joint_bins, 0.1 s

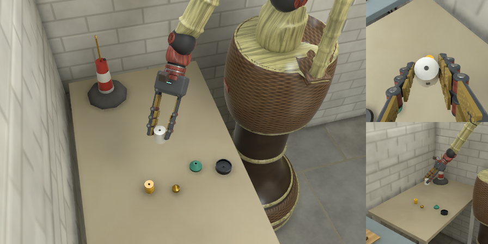R joints -15 -24 88 86 -81 -29 -133, 495 262 200, 37 59 -72, 84 -54 -1, 38. Torso joints 319. Camera 575 983 1086, -13 -64 -76, -98 20 1

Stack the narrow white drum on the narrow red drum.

136 126 122 133 125 129 133 0 128
